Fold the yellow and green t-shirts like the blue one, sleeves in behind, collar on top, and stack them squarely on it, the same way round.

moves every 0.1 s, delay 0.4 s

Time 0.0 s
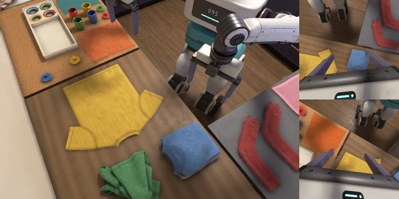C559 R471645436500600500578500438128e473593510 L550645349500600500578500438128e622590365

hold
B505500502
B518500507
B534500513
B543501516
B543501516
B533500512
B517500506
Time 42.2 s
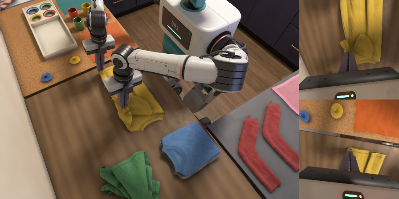C559 R437686409483598489583520551004e446603490 L471674351488599493584514552004e547593328

R502502502496500507500 L515507510495489505500
R502502502496500508500 L515508510495490505500
R503502501495500508500e503494504 L514509509495490506500
R503503501495500508500 L514509509495489506500
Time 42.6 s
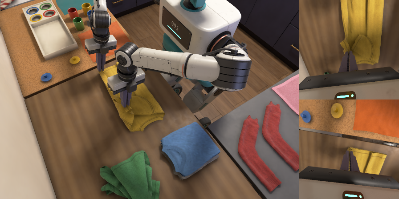C559 R438687409478597486582526550004e446603491 L474675353486598489580518557004e549591328

R502504501495500508500 L513510509494489506500
R501504501495500508500 L513512508494489506500
R501504501495500508500 L512513508494489507500
R502504501495500508500 L511512508494490507500
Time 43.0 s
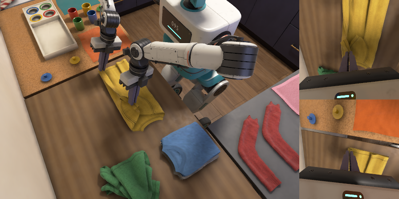C559 R439688410467592480579539548004e447601493 L480679357480596479569529567004e551585333

R502504502496500507500 L509512507495491506500e485492526
R501504501497500506500 L507511505496493505500
R501503500497500504500 L505507503497495504500
R501502500498500503500 L503505502498496502500
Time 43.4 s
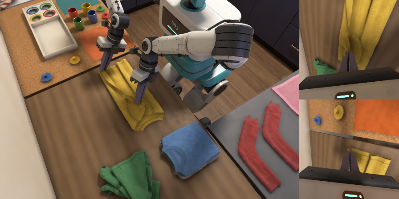C559 R439689411456586473573552545004e447601494 L486684361475591466553542573004e547579342

L501503501499498501500
L500501501
hold
hold
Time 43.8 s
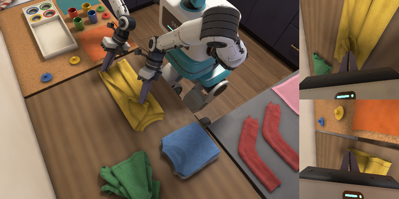C559 R440691411448580468568561541004e446603493 L489688363472586457542551575004e541577351

hold
R500499500500500500514 L500499500500500500514
L501499500
R501498501
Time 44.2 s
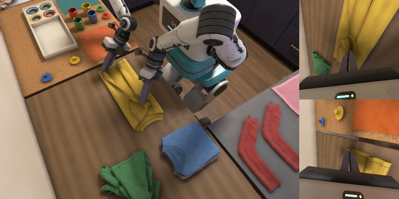C559 R440691411447579468567562541004e446603492 L490689364472586456540552576004e540577353

R501498501 L501500501
R501498501 L501500502
L501500502
R501500501501500498500 L501500503502500499500
R502500501502500496503e503495501 L501501503505500497503
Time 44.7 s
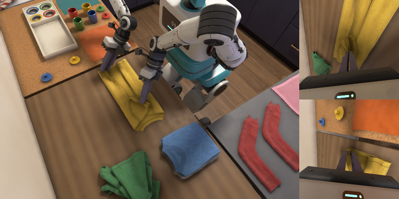C559 R440690411447579468567562541018e446603492 L490689364472586456540552576010e540577352

R503500501504500494500 L502501504509500494500
R503500502505500493504 L503501505511499492500
R504500502505500491500 L504502507512500492500
R504500503506500490500 L504502508512500492500
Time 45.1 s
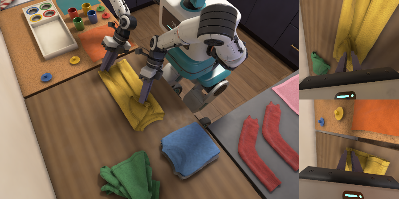C559 R441690412449580469568560542018e446602493 L490689365473587458541550577021e541577352

R505500503506500490500 L504502508513500492500
R506501503506500490500 L504503508513500492500
R507502504507500489500 L506503510512500492500
R509501506507500489500 L507501512511500493500
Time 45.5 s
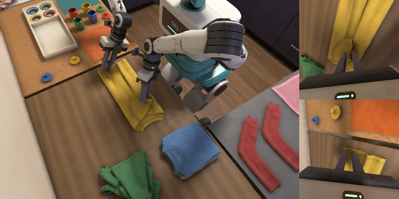C559 R442690413459588475575548546022e448600494 L492689367484595473545531584021e544580343

R511500507506500490500 L509500514508500495500
R511499507505500491503 L510499516506499497503
R512496508505502491500 L505496515e499497503
R511491510505505491507 L498492512502497499508e497494507
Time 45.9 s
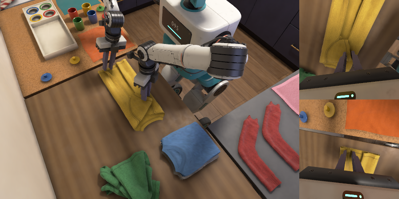C559 R445691414474595484581530550022e447601494 L494690372496600492548509587021e546587333

R508487509503508493500 L494487509501495500500
R506485508502510495510 L492485505500494500509
R505486508502510496500e505492505 L490485504500493500500
R504488508502510497503 L488486504500492500503
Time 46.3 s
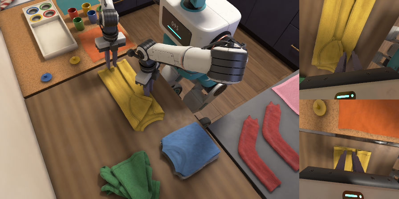C559 R451689418488599492586514550022e447602494 L497689378500600500547500588021e546589332

R504490507501511497500 L486487504500492500500
R504490507501511497500 L485488504500492500503
R504492506502510497500 L484489503500491500500
R504493505501509498504 L485490502500491500500
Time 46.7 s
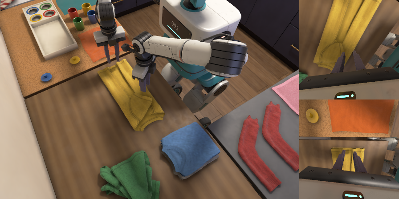C559 R453683421495600497593506537036e448600496 L493683380500600500537500593036e545586335

R502495504501508499500 L485493501500492500500
R502497503501507499500 L488495501500493500500
R501499502500506499500 L491496501500495501500
R501499501500504500500 L494498500500497501500
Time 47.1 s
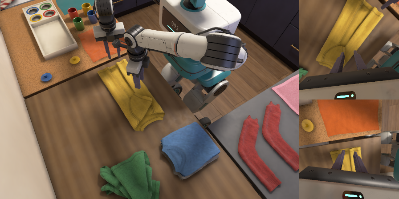C559 R455679424499600499598501522040e449598498 L486677382500600500525500597039e543585338

L496499500500498500500
R500500500
hold
hold
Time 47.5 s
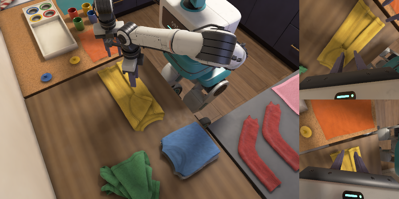C559 R456678425500600500599500512040e450597499 L481675382500600500516500599039e540584341

hold
Le497509492
Le494520483
L500500500e492527480
Le491529481
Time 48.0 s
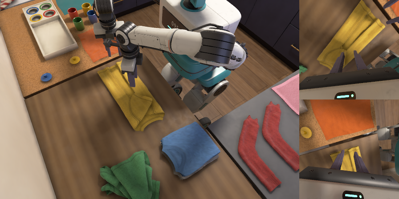C559 R456678426500600500599500511040e450597499 L481675382500600500515500599039e539585341

Le491530483
Le491531485
Le490531488
Le490531490
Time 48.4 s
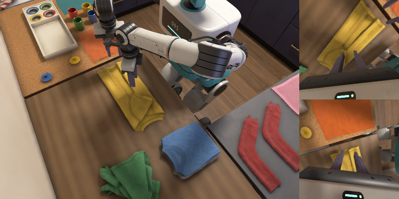C559 R456678426500600500599500511040e450597499 L481675382500600500515500599039e537592335

R501500501500503500500 L498500499500499500500e493521495
R502500502500507500500 L495501497500497500500e497508499
R504500502500511500500e504494501 L491500496500495500500e496502502
R505501503500515500500e504493501 L487501496500493500500
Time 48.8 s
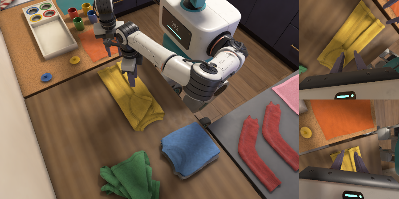C559 R456678426500600500599500511040e450597499 L481675382500600500515500599039e533605329

R505502503500518500500e503495502 L485501498500492500500
R505503503500518500500e503496502 L484501499500491500500
R505503503500518499500e503496501 L484502500500490500500
R505503503500518499500 L484503502500490500500
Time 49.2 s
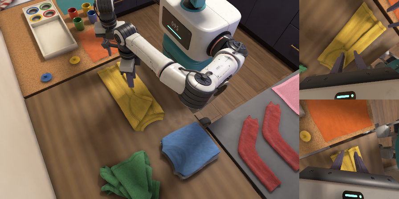C559 R457678426500600500600500501040e451596500 L479675381500600500510500599039e531611327

R504503503500518500500 L483502504499490501500
R504504502500518500500 L483502506499489501500
R503504502500518500500 L482503507500488501500
R502505502500518500500 L482504508500488500500
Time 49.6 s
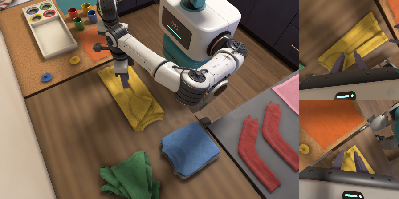C559 R459679427500600500597500474040e452594500 L472676381500600500496500600039e528611330

R502505501500518500500e504494498 L481504510500488500500
R503505499500518500500e505493496 L479505514500487501500
R504506497500518500500e503495493 L476507520500486501500
R504508496500517500500e502496491 L474509526500486500500
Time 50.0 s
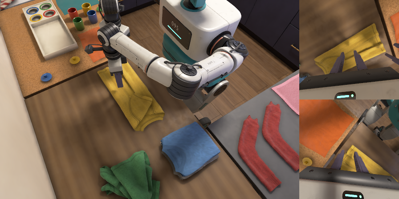C559 R461680429500600500586500448040e453592500 L464677383500600500479500598039e522611336

R504509495500515500500 L473511531500488500500
R505509494500512500500e497502490 L474514533500491501500
R505509493500507500500e493506492 L478515530500495501500
R504509494499503500500e493508493 L483515526
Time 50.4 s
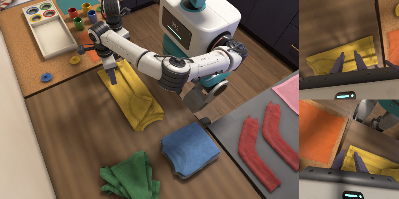C559 R462683428500600500568500427040e455590499 L455679389500600500460500592039e515613345

R503508495 L488513519
R502505497500501500500 L492510512
R501502498 L496505506
hold
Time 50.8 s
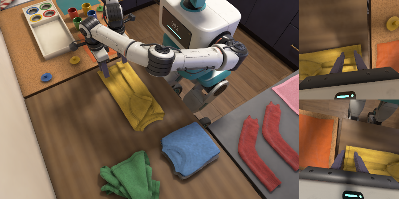C559 R464687426500600500554501416040e454590494 L444685403501600500448501585039e506617362

hold
hold
R500506500 L500506499
R501512499 L501511498
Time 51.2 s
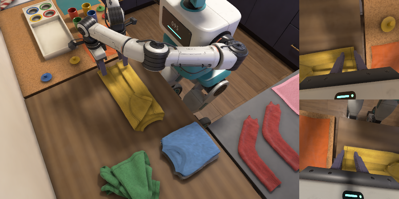C559 R465689424500600500552500415040e453592492 L440689409500600500448500585039e503620369

R500513499 L501513498
R500511500 L501511499
R500508501 L500508500
R500505500 L500505500
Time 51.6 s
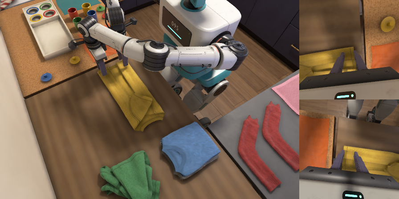C559 R465690424500600500552500415040e452592491 L440690409500600500448500585039e503621369

R500503500 L500503500
hold
R500503500500500499493 L500503500500500500494
hold
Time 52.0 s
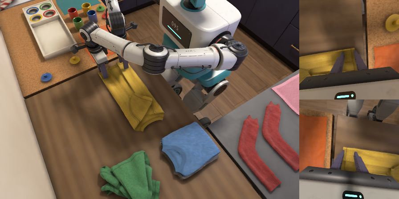C559 R465695424500600500552500415040e451594489 L440695408500600500448500585039e503623367

L500502499
R500502500500500500504
hold
hold
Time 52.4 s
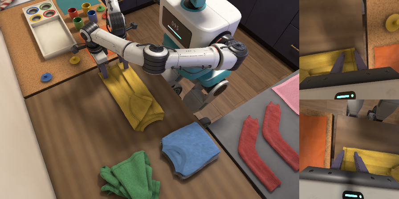C559 R465695424500600500552500415040e451594489 L440695408500600500448500585039e503623367

R501503500500500500492 L500502500500500500493
R501503499 L500502499
R502502498500500499490 L501502498500500500493
R502502497 L502502497
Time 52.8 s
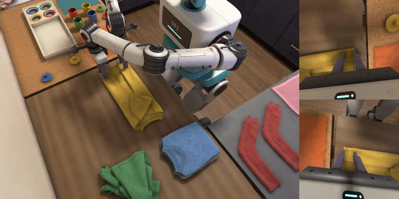C559 R465695424500600500552500415034e451594489 L440695408500600500448500585033e503623367

R502503497 L502502497500500499493
R502503498500500500490 L502502497
R502503498500500500490 L502502497500500500495
R501503498500500500492 L502502496
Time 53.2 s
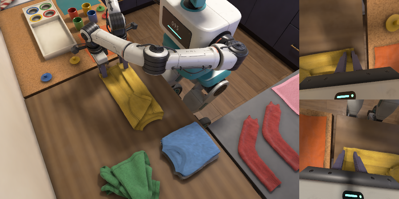C559 R465695423500600500552500415034e451594489 L440695408499600500447499585020e503623366

R502503497500500500492
R502503498500500500495 L501502497
R502503497 L502502496
L502502496
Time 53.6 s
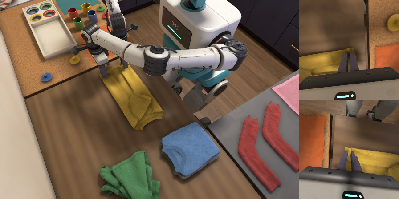C559 R466695422500600500552500415015e451594488 L441695407499600500447499585008e504623365

R502503498 L502502497
R501503498 L501502498
hold
hold
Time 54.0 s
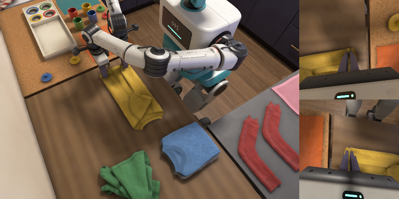C559 R466695421499600500552501415007e451594486 L442695406499600501448499585008e504622363

R499498503501500500500 L498498502501500500500
R497493506503500501500 L496492506503500501500
R494485509505500503500e508489501 L495484510505500503500
R493477510506500504500e511485501 L494477511506500504500
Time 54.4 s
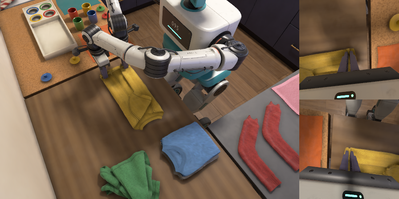C559 R467695421499600500552501415007e451594486 L442695405499600501447499585008e504622363

R495473510507500504500 L494473510506500504500
R496473508506500504500 L495472508506500504500
R496473506505500504500 L497472505506500503500
R497472504504500504500 L498473504505500503500
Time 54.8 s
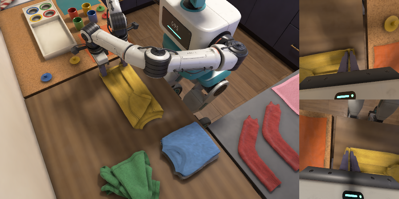C559 R465692423497600504552505415007e453591486 L441692408497600505447494585008e505621362

R499472501503500503500 L499473502503500502500
R501472499502499502500e511488500 L501472500502500501500
R502473497501499502500e512488500 L502472498
R503473495e510490499 L503473496
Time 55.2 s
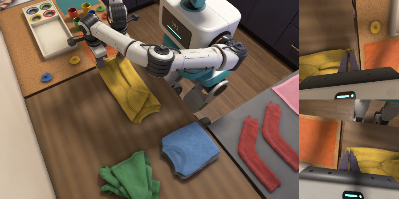C559 R463680427491599513551516416007e457586487 L439679411491599514448484584008e507617360

R504474494e509492497 L504474494
R504475492 L505475492
R505479491501500501500 L506479491501500500500
R506483491 L505484491
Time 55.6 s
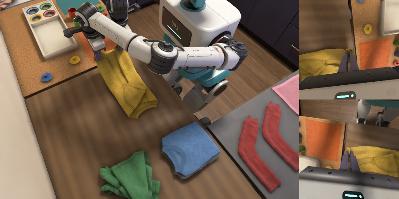C559 R463667427487598515551520416007e462581488 L439667411489598517448480583008e508612359

R505489492 L504489492
R503493495 L503492495
R501497498
L501499499
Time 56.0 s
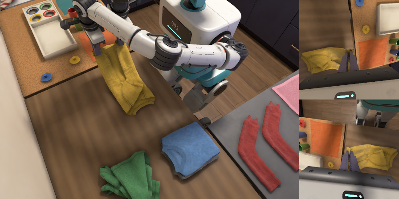C559 R465656423486598516551521417007e466577486 L441656408489598518448479583008e511607358

hold
hold
hold
R500500500
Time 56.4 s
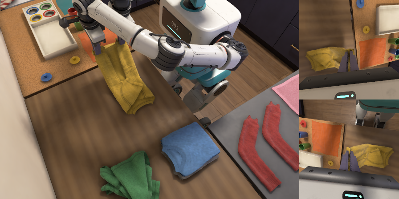C559 R467652421486598516551521417007e467576484 L442652406489598518449479583008e512605357

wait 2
B500500509
B500500525
B500500539
R501500498500500500500 B500500544
B500500537
R500500500 B500500521
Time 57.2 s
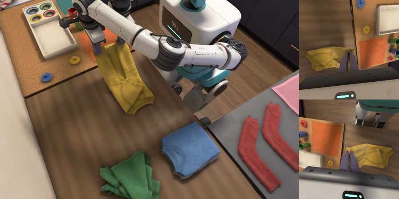C559 R467653420486598516552521417007e467576483 L443652405489598518448479583008e513605356

hold
R499500502
hold
R500500500
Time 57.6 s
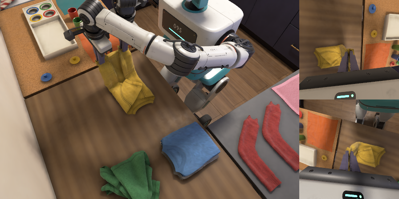C559 R471653409484598514561521424007e463576472 L448652391487598517438479576008e524605351

L500500500
hold
hold
R503501497500501500500 L503501498500501500500
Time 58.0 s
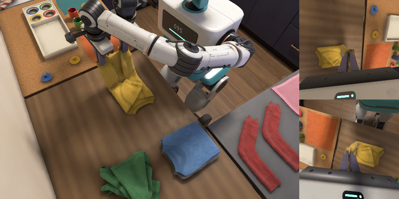C559 R471653409484598514562521424007e462576471 L449652390487598516438479575008e525605351

R508503493501502500500 L506503495501503500500
R513505488502504500500 L510505490501504501500
R515507485502505501500 L513507487502505501500
R516508484502505501500 L514508487502505501500
R516510484502505501500 L513510487502505501500
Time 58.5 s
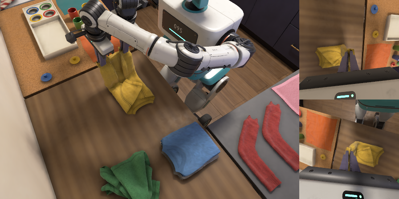C559 R472653408484598514561521424007e462576470 L449653390487598517439479576008e525605350

R516511484502505501500e513501475 L513511487502504501500
R515512484502504501500e513502476 L513512486502504501500
R514513484502503501500e511504476 L513513486502503502500
R513514484502502500500e511506476 L512515486502503502500
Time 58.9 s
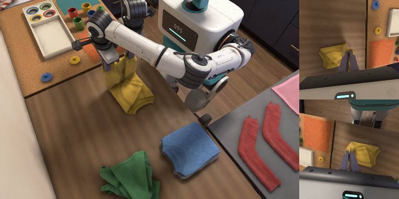C559 R478656401484597519555524420007e466576460 L455656384487597520445476580008e530608342

R512516485502502501500e510508477 L511516485
R511517486502502501500e509510477 L511517486502502501500
R509517487502502501500 L510517487502502502500
R509518488502501501500e504515478 L510518486502501502500
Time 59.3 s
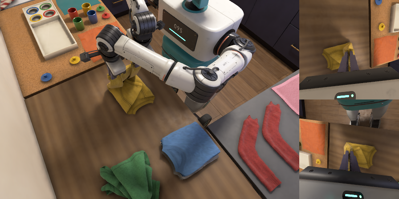C559 R485662394484596523550528418007e472577449 L461662378485596524450472582008e536612333

R509519488502501501500e500519478 L509519487502501501500
R508520488502501501500e502518479 L509520488502500501500
R508521489501500501500e502519480 L508520489502500501500
R508521490501500502500e499522482 L508520489502500501500
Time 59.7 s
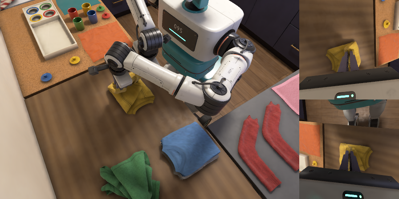C559 R489669388483595527547532418007e476582438 L465669372483595527453468582008e543617325

R507519492501500501500e497523483 L506519491
R505516493501500501500e496520487 L505516493501500501500
R503511495e497516490 L503512496
R502507497e497511494 L502508497
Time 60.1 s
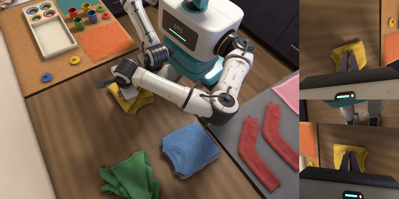C559 R493678383482594530546535418007e477590429 L469678367482594530454465581008e550623320

R501504499500500500500 L501504499
hold
hold
hold
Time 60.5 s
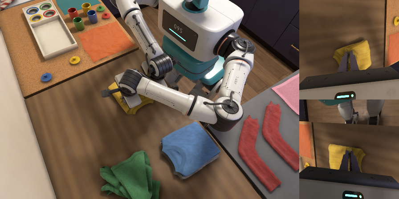C559 R495684380480593531545537419007e475599423 L471685364481593531454463581008e554628317

R499503500 L499503500
R499506500501500500515 L499506499501500500515
R500507500 L500507499
R500505499500500500500 L501505499500500500500
R500502499499500499500 L501502499499500500500
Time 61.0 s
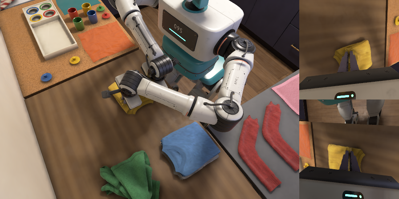C559 R495685380480593531545537419007e475600422 L471685364481593531454463581008e554628317

R500500499498500499500 L500500499498500499500
R501499498498500499500 L501499498498500499500
R502499498498500499500 L502500498498500499500
R502500497497500498500 L502501497497500498500
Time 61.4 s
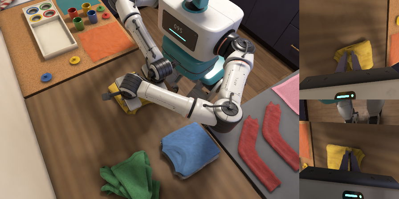C559 R495688380480593532545537419007e475602421 L471688364481593532454463581023e555630316

R502501497495500497500 L502501497495500497500
R503501496493500496503 L503501495493500496500
R505502493491500494500 L505501493491500495500
R506502491490500494500 L506502491490500494500
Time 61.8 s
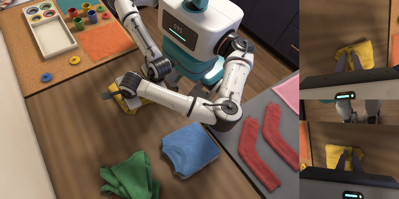C559 R496687379482594529546534418022e474601422 L472688363482594529454465582023e554629317

R507502490490500494500 L506503490489500493500
R508502488490500494500 L507502489490500494500
R508503487491500494500 L508502487491500495500
R508502486493500496500e497501502 L509502485493500496500
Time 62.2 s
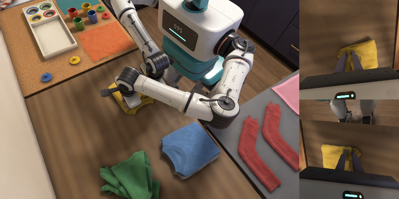C559 R497688377488597519548523415024e469600426 L473688361488597520452477585023e551626319

R509501486496500497500e504501496 L509501486496500497500
R509501486498500498500 L509500486498500498500
R509500487499500499503 L508500487498500499505
R506495490 L506496491
